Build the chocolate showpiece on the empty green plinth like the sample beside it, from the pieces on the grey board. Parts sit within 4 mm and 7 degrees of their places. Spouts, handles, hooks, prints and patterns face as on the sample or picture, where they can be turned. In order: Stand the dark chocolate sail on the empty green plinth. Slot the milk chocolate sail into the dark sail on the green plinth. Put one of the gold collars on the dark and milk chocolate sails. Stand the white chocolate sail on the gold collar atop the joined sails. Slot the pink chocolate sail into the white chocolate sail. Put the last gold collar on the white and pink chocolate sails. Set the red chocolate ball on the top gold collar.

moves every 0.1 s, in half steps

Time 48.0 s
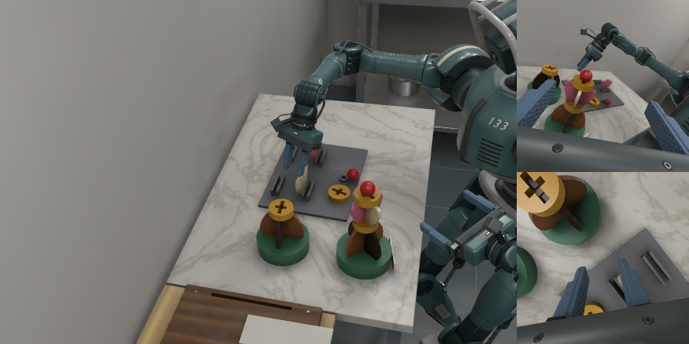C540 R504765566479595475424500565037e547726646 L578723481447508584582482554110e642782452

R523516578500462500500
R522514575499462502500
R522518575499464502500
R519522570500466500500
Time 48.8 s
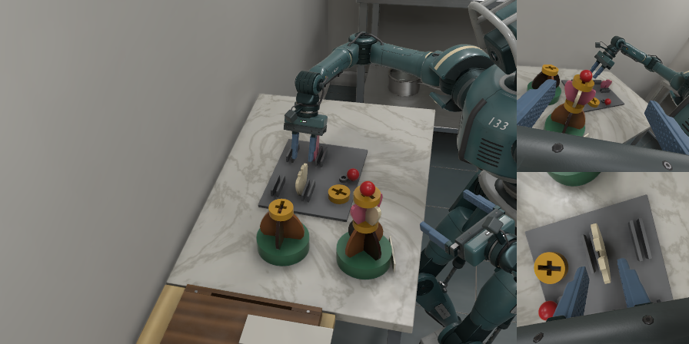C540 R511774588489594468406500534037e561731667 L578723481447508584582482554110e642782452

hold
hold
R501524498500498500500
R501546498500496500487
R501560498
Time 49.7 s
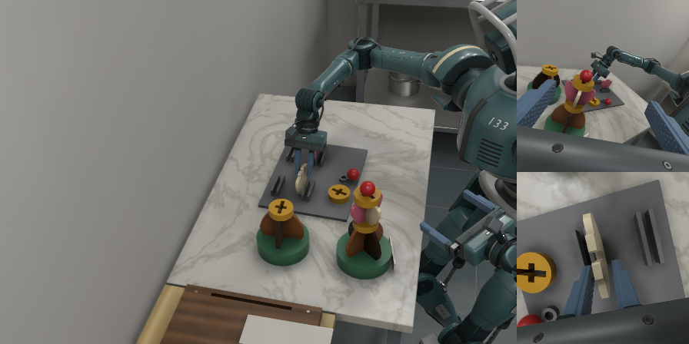C540 R511788588489594468405500532024e561736667 L578723481447508584582482554110e642782452

hold
hold
R500500500500500500485
hold
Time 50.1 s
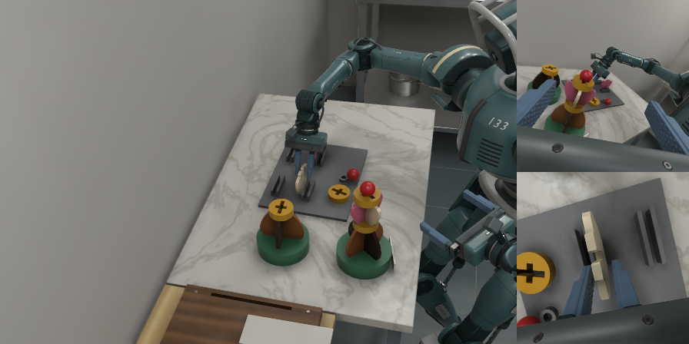C540 R511788588489594468405500532022e561736667 L578723481447508584582482554110e642782452

hold
hold
R500500500500500500497
hold
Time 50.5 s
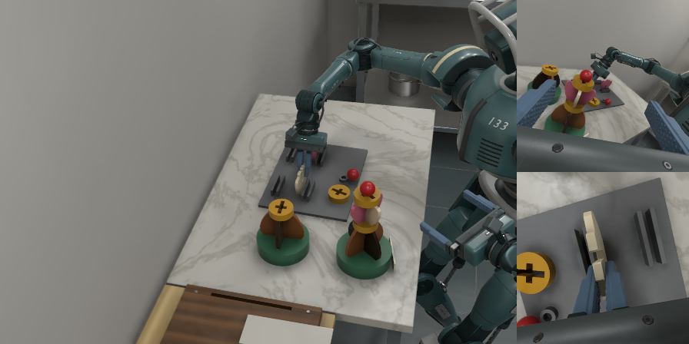C540 R511788588489594468405500532008e561736667 L578723481447508584582482554110e642782452

hold
R500478500
R501454498e496480499
R500430496e494470498
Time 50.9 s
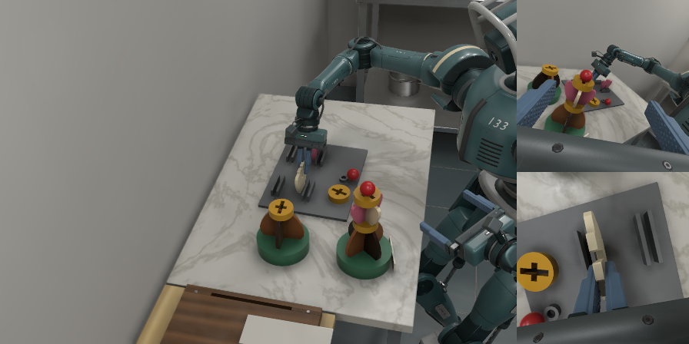C540 R511784588489594468405500532008e561734667 L578723481447508584582482554110e642782452

R497418490500498500500
R492406477500496500500
R488400459500496500500
R482412437500496500500
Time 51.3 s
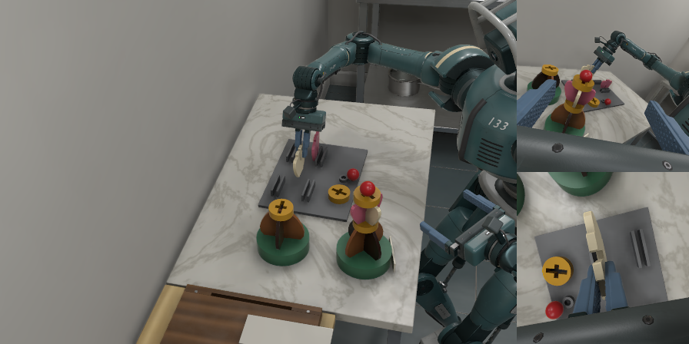C540 R509765583490594468405500530008e557728663 L578723481447508584582482554110e642782452

R477428418498496499500
R474446403498496499500
R472460396500496500500
R469472389500496500500
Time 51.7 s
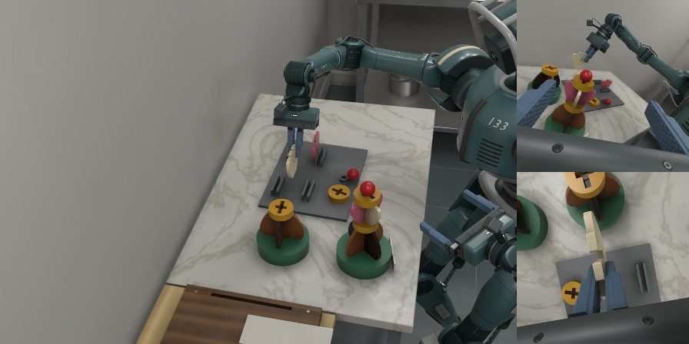C540 R504753564491594468404500528008e547723645 L578723481447508584582482554110e642782452

R469480389
R468486390497496501500
R471494400
R478508426499498502500
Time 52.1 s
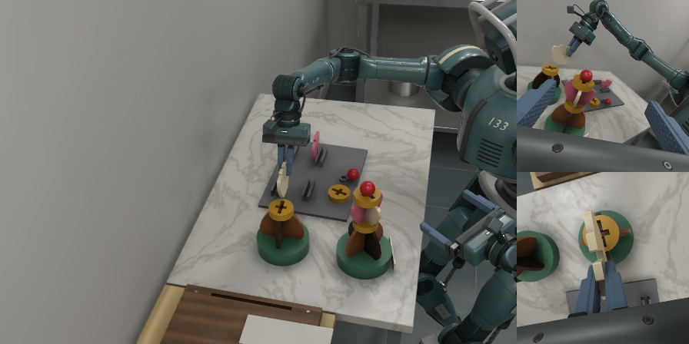C540 R498750542492594467403501525008e541719622 L578723481447508584582482554110e642782452

R485520457
R491518484
hold
hold
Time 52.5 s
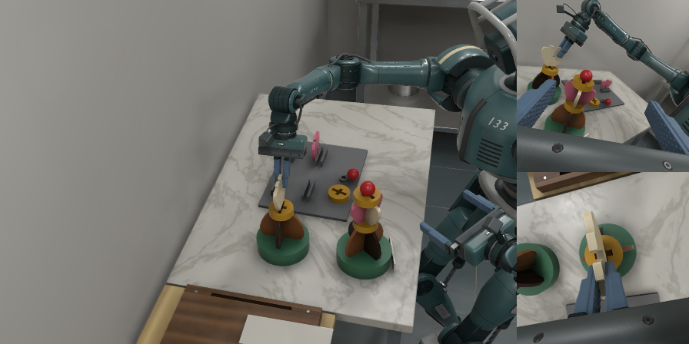C540 R496753536492594467403500525008e541720616 L578723481447508584582482554110e642782452

hold
R499502502500498500500
R499504502502496501500
R499508502502496501500
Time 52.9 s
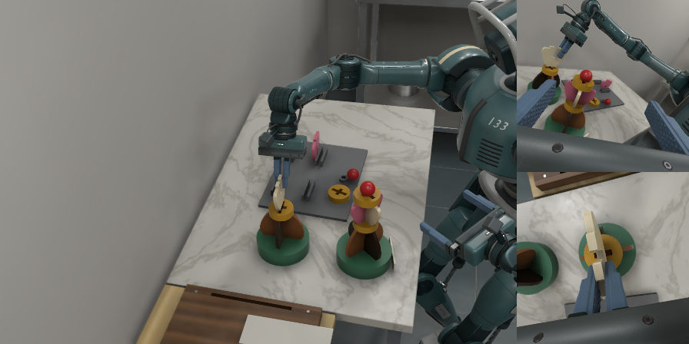C540 R496753536492594468403500523008e541720616 L578723481447508584582482554110e642782452

R500510500
R500512500
R500512500
R500512500
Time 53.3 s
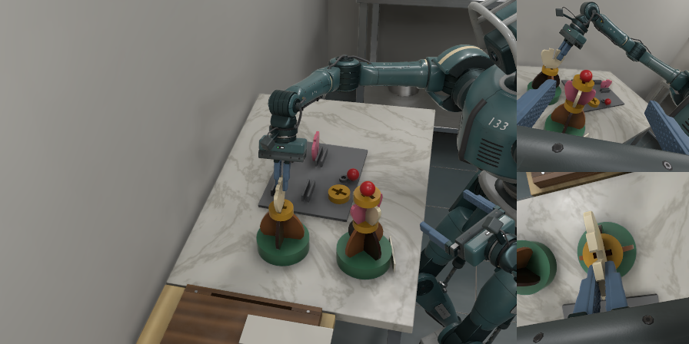C540 R496755536492594468403500523008e541721616 L578723481447508584582482554110e642782452

R500512500
R500512500
R500510500
hold
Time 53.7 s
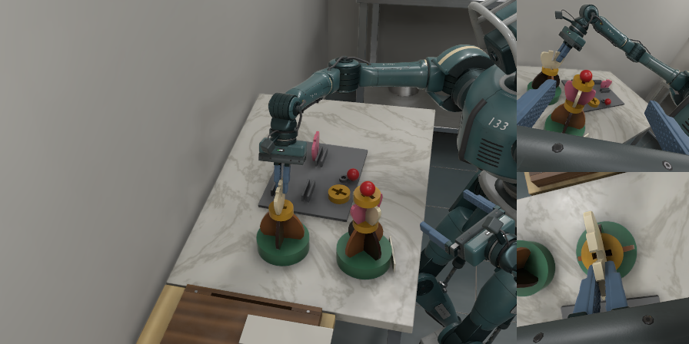C540 R496757536492594468403500523008e541722616 L578723481447508584582482554110e642782452

hold
R500502500500500500514
hold
hold
hold
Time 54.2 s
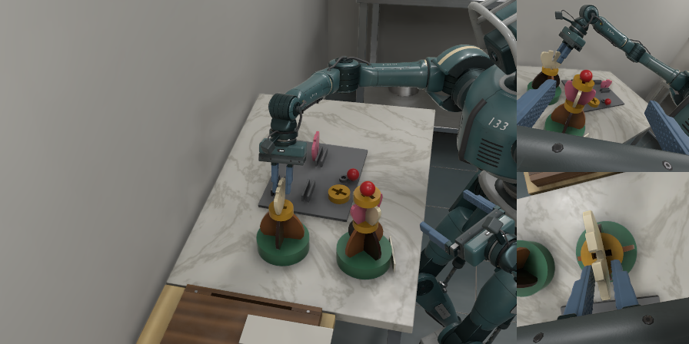C540 R496758536492594468403499523022e541722616 L578723481447508584582482554110e642782452

R500492500
R500470500
R501448503
R505436509
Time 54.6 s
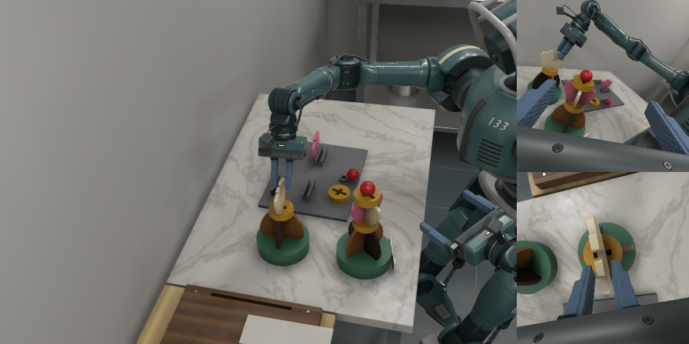C540 R496752537492594468403499523022e541720616 L578723481447508584582482554110e642782452

R509442527
R518470563
R525500594500500500515
R531522607
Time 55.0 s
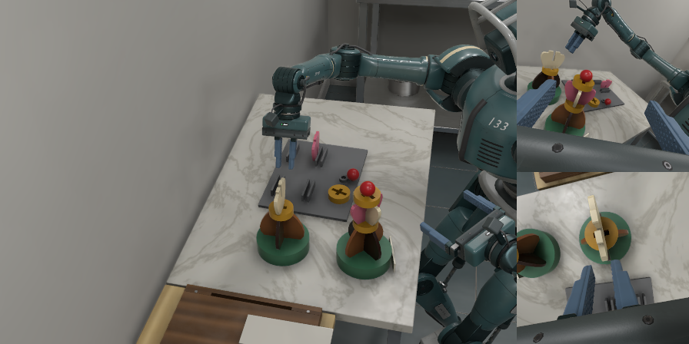C540 R499745548491594468403499523024e542718627 L578723481447508584582482554110e642782452

R532530608503500499500
R533534606e529520604
R531536605e537518601
R531536605
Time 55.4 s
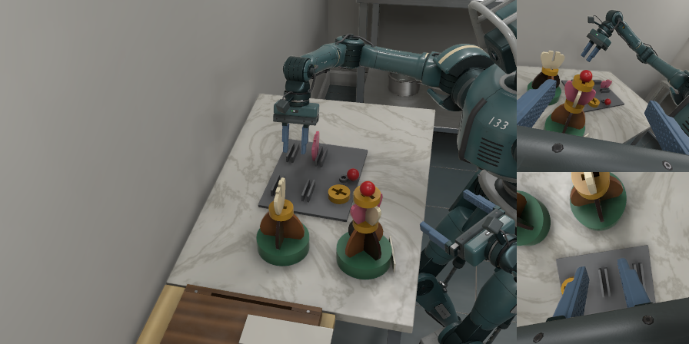C540 R506751570492594468403499523037e549722649 L578722481447508584582482554110e642782453

R531536605
R531532605501500498500
R529532604
R529532604503500499500
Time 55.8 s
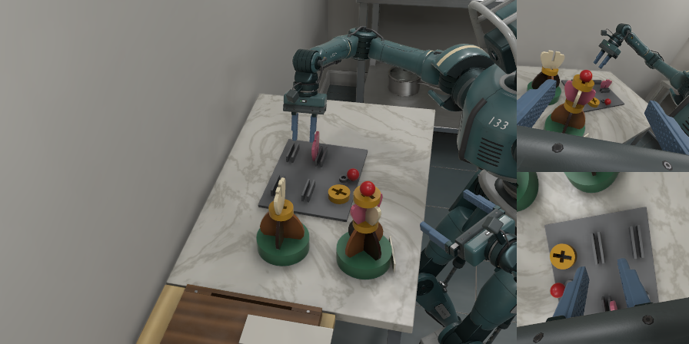C540 R512758592492595468403500523037e561726668 L578723481447508584582482554110e642782453

R531532605
R531532605
R529534604
R528536597503502499500
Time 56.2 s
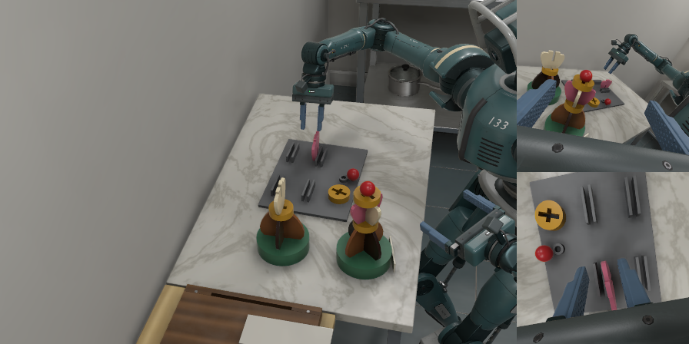C540 R519765614492595469403500523037e578728682 L578723481447508584582482554110e642782453

R524538585
R518540559
R509534532
R502520512
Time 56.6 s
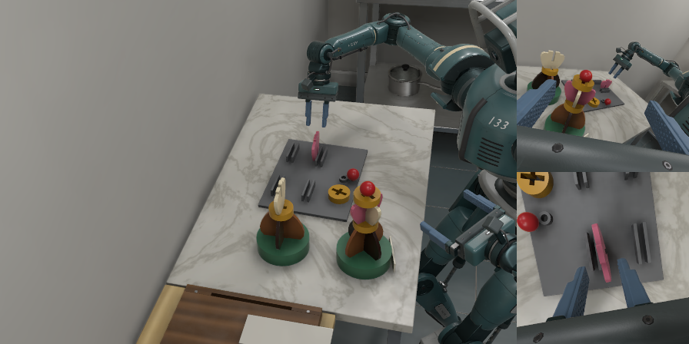C540 R523773626493595470403500524037e589727687 L578722481447508584582482554110e642782453

hold
hold
R500522496500498500500
R500546494502496501487
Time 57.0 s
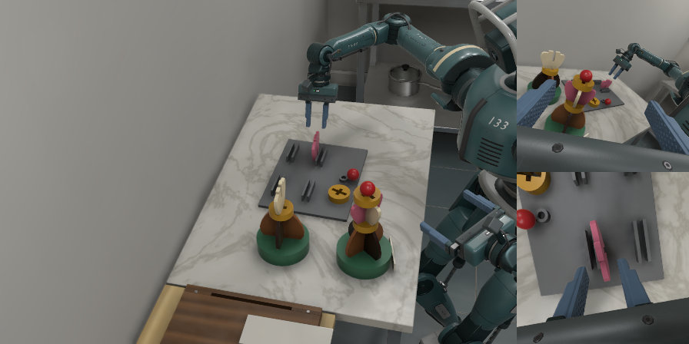C540 R523775627493595470403500523037e589727687 L578723481447508584582482554110e642782453

R500560494502496501500
R499556497
R500546500
R502530501
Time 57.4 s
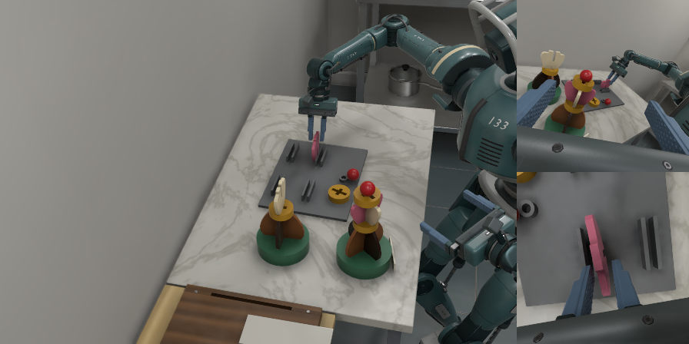C540 R523787626493595470402500522024e588728687 L578723481447508584582482554110e642782453

R500514500
hold
hold
R500498500500500500485
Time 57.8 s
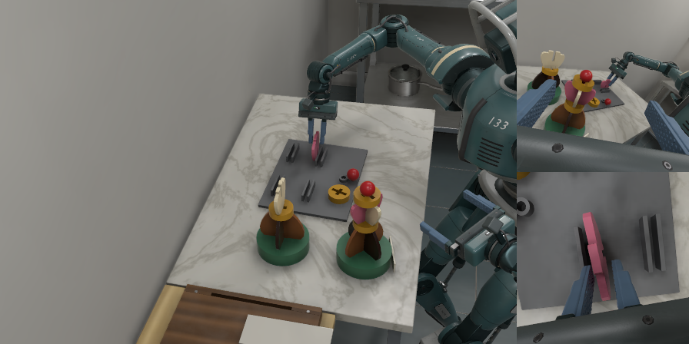C540 R523788626493595470402500522024e588728687 L578723481447508584582482554110e642782453

hold
hold
hold
R500500500500500500497
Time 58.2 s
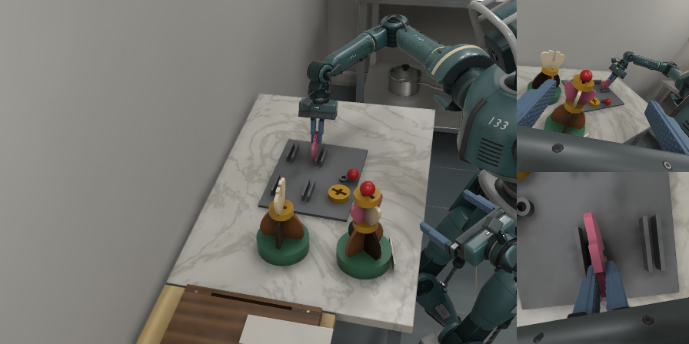C540 R523788626493595470402500522008e588728687 L578723481447508584582482554110e642782453

hold
hold
hold
R500480500
R500456500
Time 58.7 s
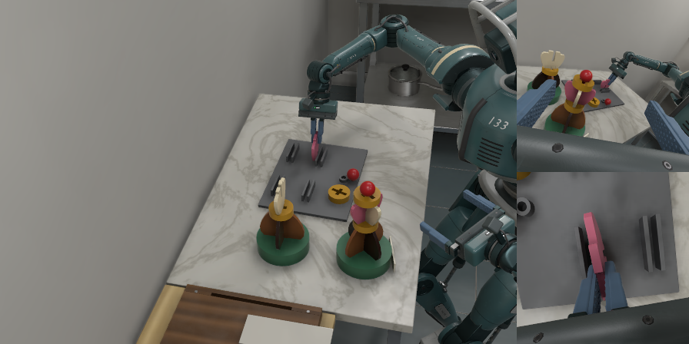C540 R523787626493595470402500522008e588728687 L578723481447508584582482554110e642782453

R498434495500508500500
R496424488500518500500
R493420474498528499500
R488422459498534499500
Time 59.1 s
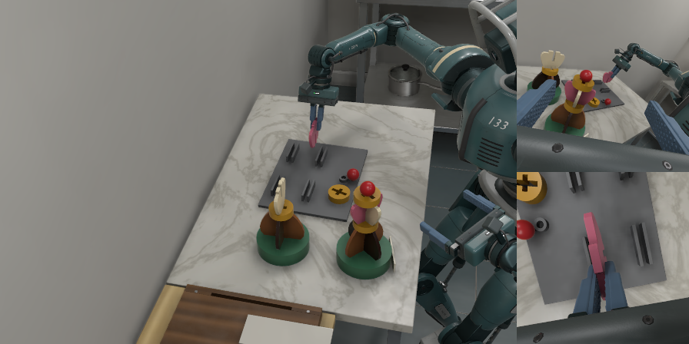C540 R522772623490595471405500533008e587727687 L578723481447508584582482554110e642782453

R484430442500536500500
R482440431500538500500e442492466 Le501500498
R481450424498538499500
R480458421498538499500
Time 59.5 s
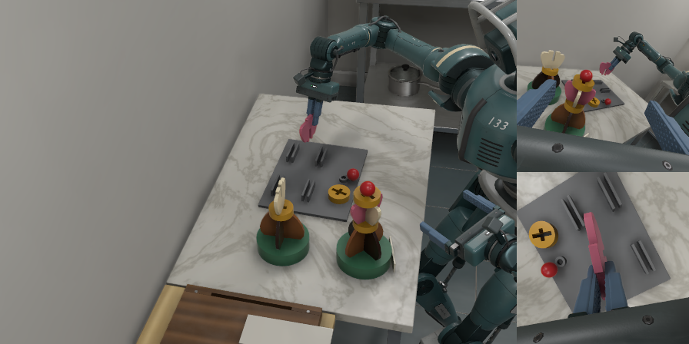C540 R518759610482595475418499557008e576726680 L578723481447508584582482554110e642782452

R481466419499538497500
R480468415500538500500
R478470414500538500500
R479470416498538499500
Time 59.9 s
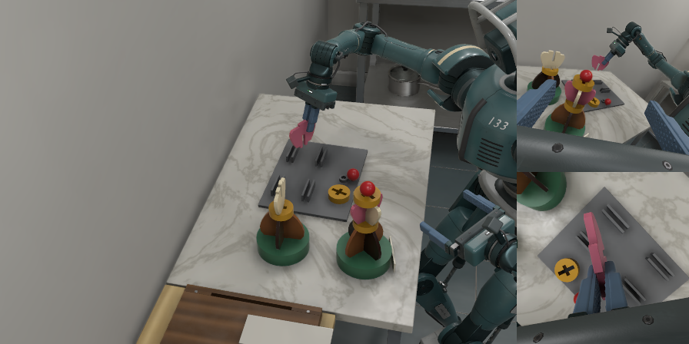C540 R514752593476595481436499577008e561724667 L578723481447508584582482554110e642782452

R480470415498538499500
R480470415500540500500
R480470415500540500500
R479468416498538499500e462466407
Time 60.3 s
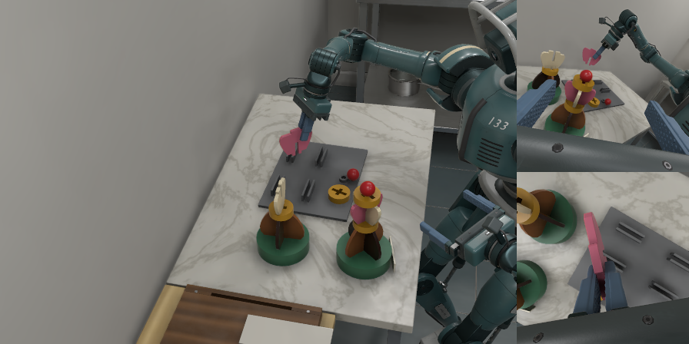C540 R510746575472595488460500592008e549719650 L578723481447508584582482554110e642782452

R479468416498538499500e471464406
R481470417500538500500
R482470415500538500500
R480470415499536502500
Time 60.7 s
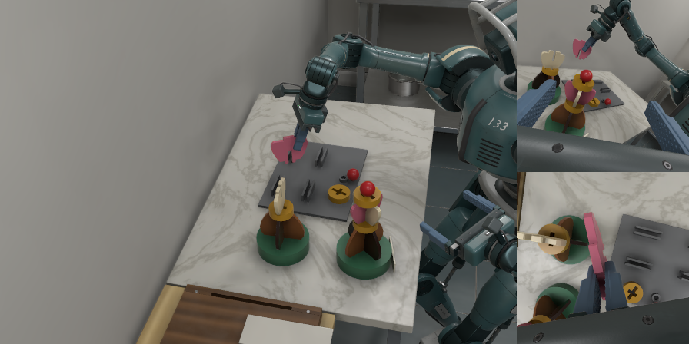C540 R505739558470595496486500599008e544712629 L578723481447508584582482554110e642782452

R480470415499538502500
R482470415500538500500
R481472417500536500500
R482480422500534500500
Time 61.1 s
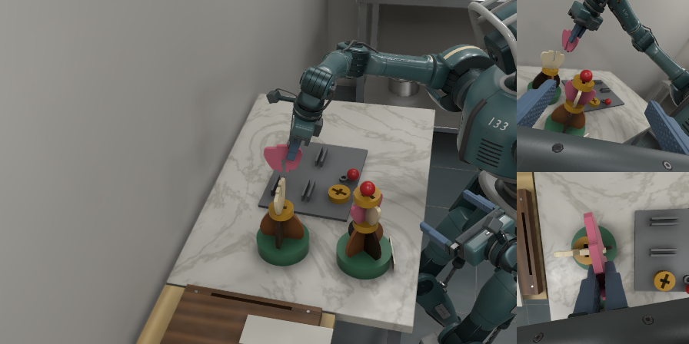C540 R502733540469595504513500599008e545705605 L578723481447508584582482554110e642782452

R485498440499524502500
R490512461499512502500
R493514484
hold
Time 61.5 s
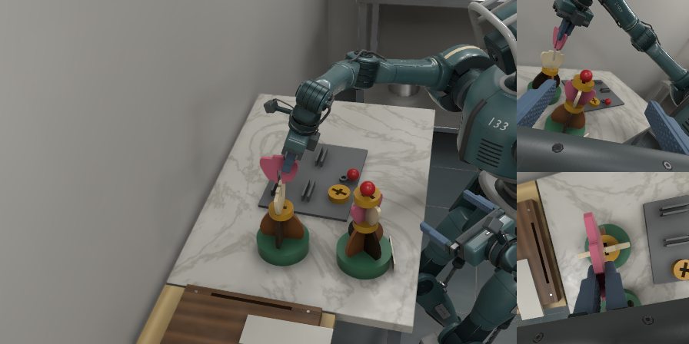C540 R499734531470595508525500597008e548704592 L578723481447508584582482554110e642782452

hold
hold
R498504499500498500500
R498508499502496501500
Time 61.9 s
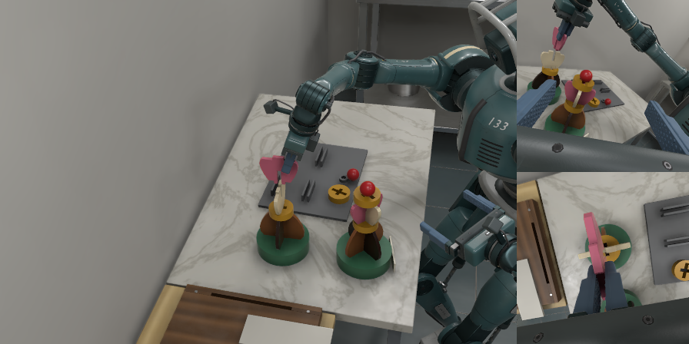C540 R499734531469595508524500597008e548705592 L578723481447508584582482554110e642782452

R497516501
R499524502
R499534502
R500540500
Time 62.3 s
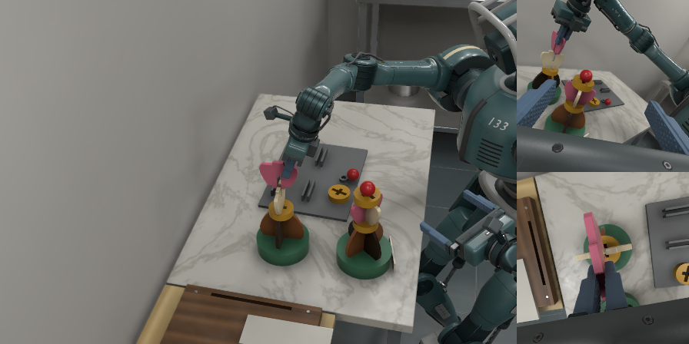C540 R499738531469595508523499597008e547707593 L578723481447508584582482554110e642782452

R500540500
R500530500
R500518500
R500506500
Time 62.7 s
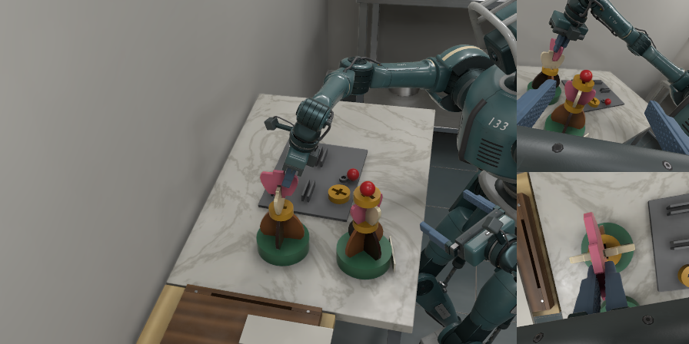C540 R499746531469595508523499597008e546711595 L578723481447508584582482554110e642782452

hold
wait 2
R500500500
R500504500
R500510500502500501500
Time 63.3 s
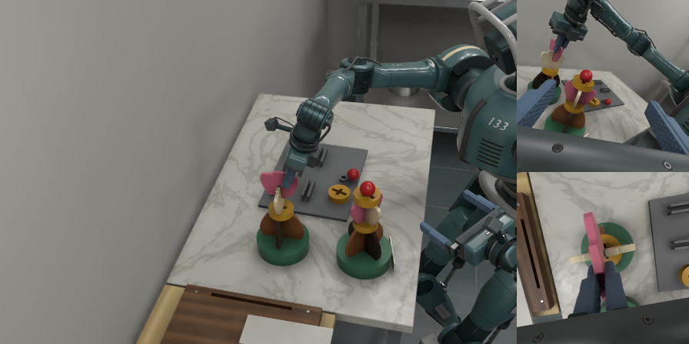C540 R499746531469595508523499597008e546711595 L578723481447508584582482554110e642782452

R499512502
R500512500
R500512500
R500512500
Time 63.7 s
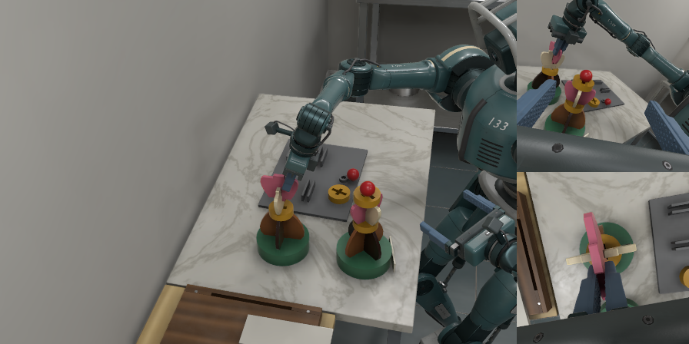C540 R499749531469595509522498597008e545712595 L578723481447508584582482554110e642782452

R500512500
R500512500
R500512500
R500512500
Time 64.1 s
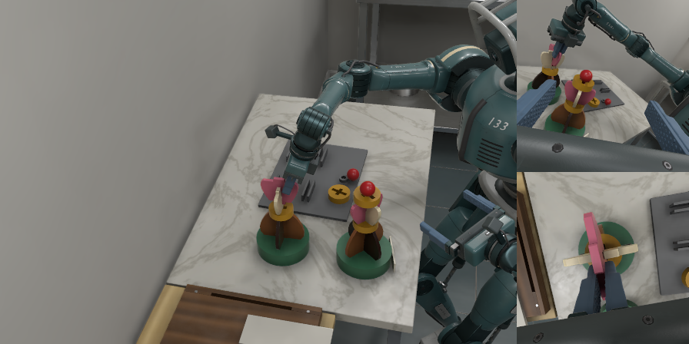C540 R499751531469595509523498597008e545713596 L578723481447508584582482554110e642782452

R500512500
R500512500
R500512500
R500512500
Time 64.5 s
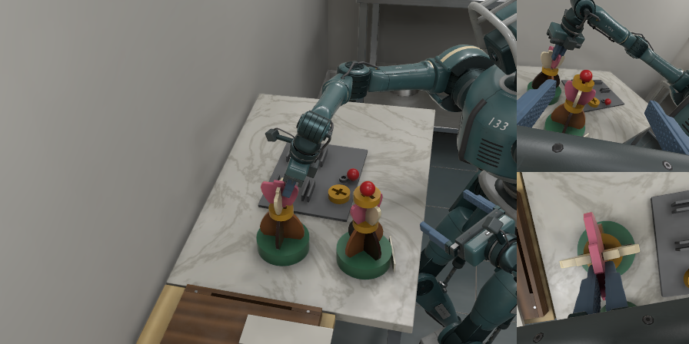C540 R499754531469595509523498597008e544715596 L578723481447508584582482554110e642782452

R500512500
R500512500
R500512500
R500510500
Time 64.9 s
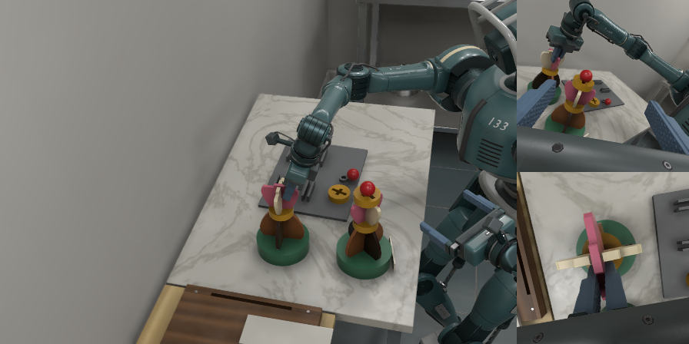C540 R499756531469595509522499597008e544716596 L578723481447508584582482554110e642782452

R500508500
hold
hold
R499502502501500498514
hold
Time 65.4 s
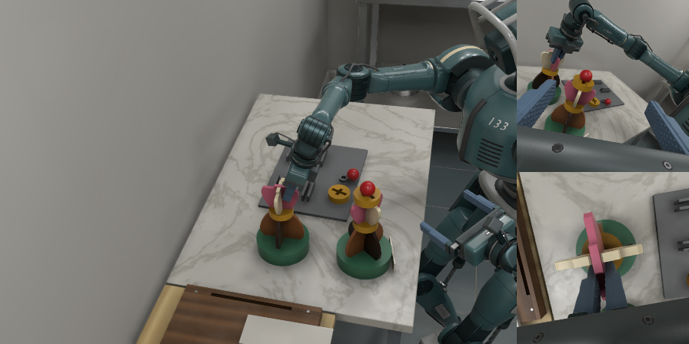C540 R499757531469595509522498597009e544716596 L578723481447508584582482554110e642782452

R500502500
hold
R500492500
R500470500
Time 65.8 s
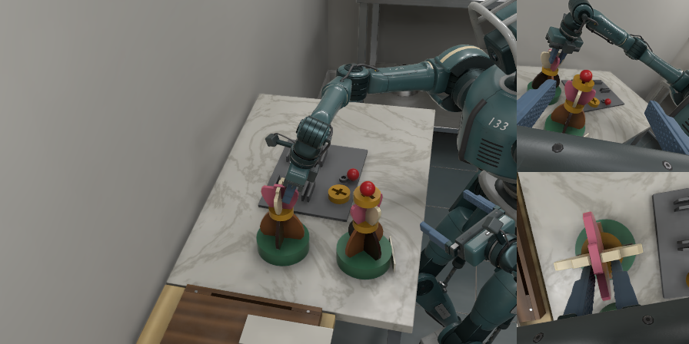C540 R499757531469595509522498597022e544716596 L578723481447508584582482554110e642782452

R502448501499498502500
R507436505499496502500
R513444516500490500500
R524468531500476500500
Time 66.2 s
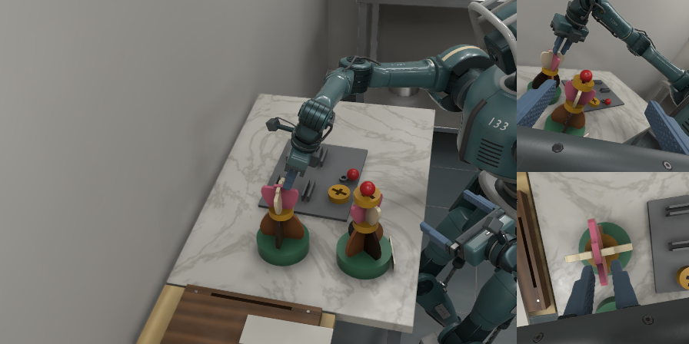C540 R500745533468595508519498598022e545711597 L578723481447508584582482554110e642782452

R535496546500466500500
R539516552500464500500
R538524550501462498540
R538528550501462498540
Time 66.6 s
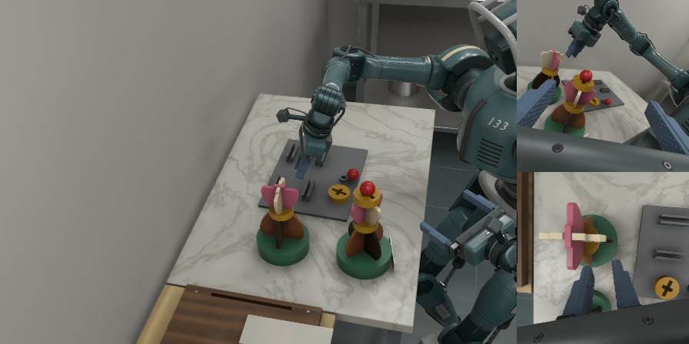C540 R508747542467595500494498600028e542713615 L578723481447508584582482554110e642782452

R540528550499462497540
R540526550498462499540
R539528548500462500500
R539530548501462498500
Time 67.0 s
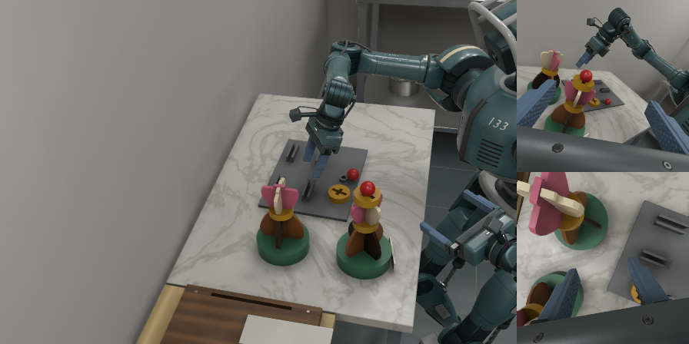C540 R516752553469595490467499594064e543718631 L578723481447508584582482554110e642782452

R539532548501462498500
R537532547501462498500
R537536547501462498500
R536538545501462498500
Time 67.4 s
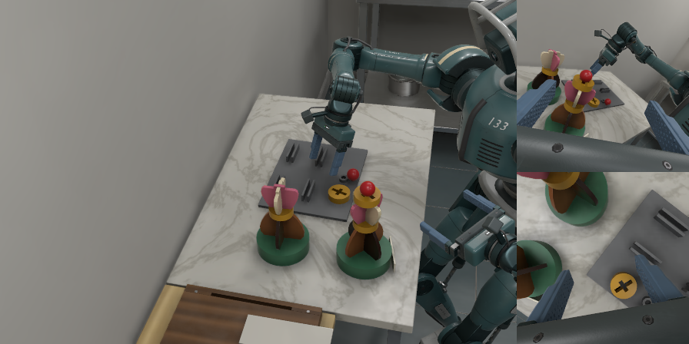C540 R524759562474595483443499582077e547723646 L578723481447508584582482554110e642782452

R535544542500462500500
R532548539500464500500
R529552535500462500500
R526554532501462498500
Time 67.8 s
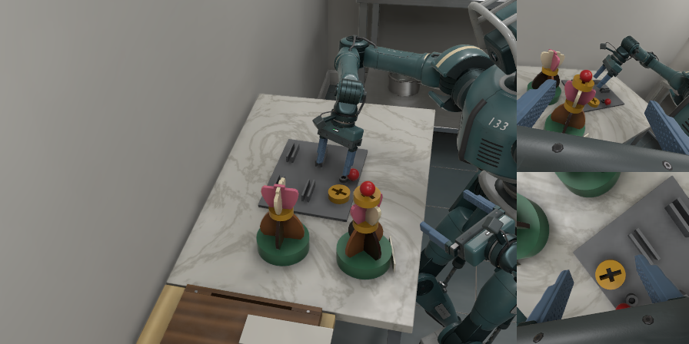C540 R530767570479595477425499566077e553729658 L578723481447508584582482554110e642782452

R522560526501462498500
R518562520501464498500
R512560513500468500500
R508556507500478500500
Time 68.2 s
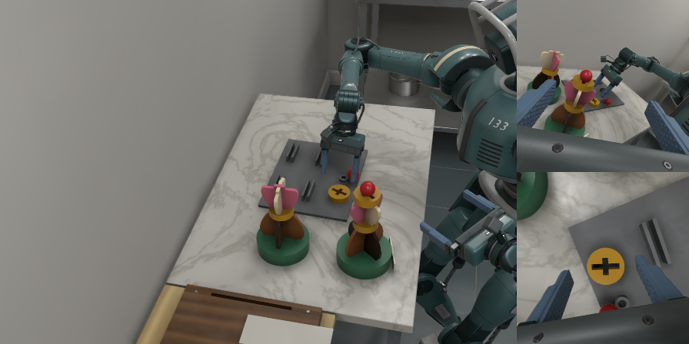C540 R535780574487595473410500543077e558734664 L578723481447508584582482554110e642782452

R503546503502490501500e504506506
R502524501502496501500e500500500
hold
R500500500
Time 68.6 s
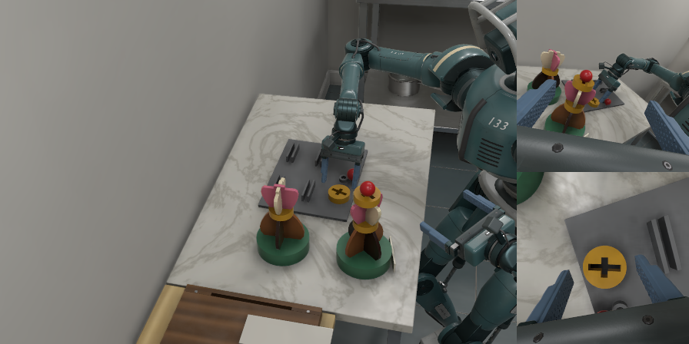C540 R535787575489595472407500536077e559735665 L578723481447508584582482554110e642782452

hold
R500506500
R502520501501498498500
R502534501501496498500
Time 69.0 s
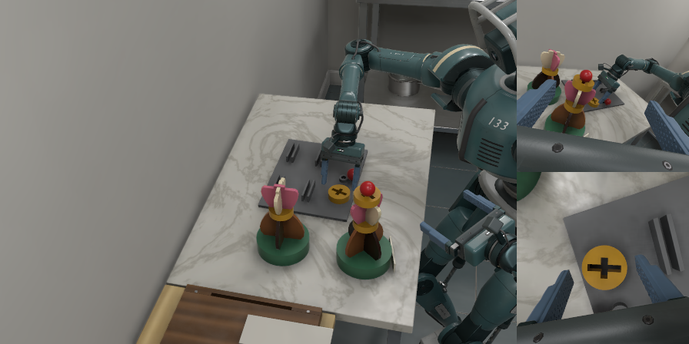C540 R535790575490596473406500535077e559736665 L578723481447508584582482554110e642782452

R502542501
R500538500
R499528502
R499518502
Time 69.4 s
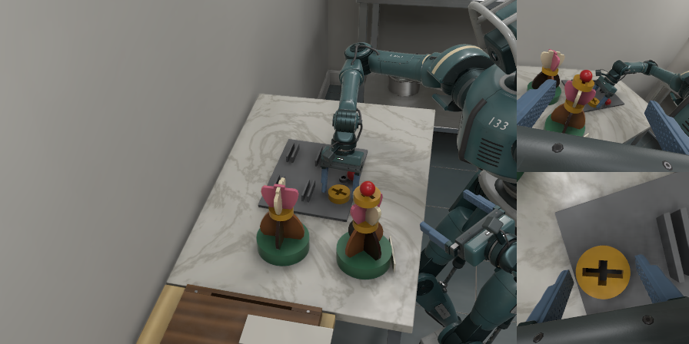C540 R536797575490596472406500534077e559739664 L578723481447508584582482554110e642782452

R500510500
R500504500
hold
R500500500500500500484
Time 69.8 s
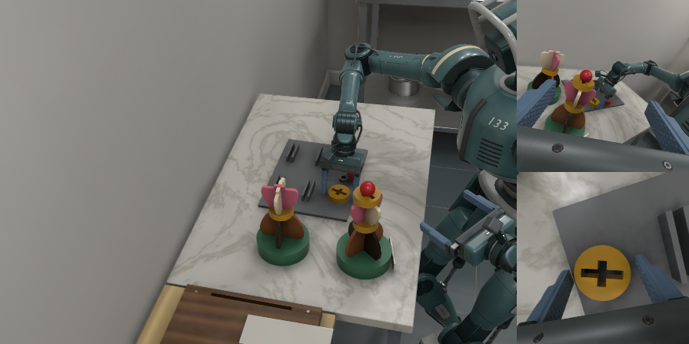C540 R536798575490596472406500535076e559739664 L578723481447508584582482554110e642782452

hold
hold
hold
hold
hold
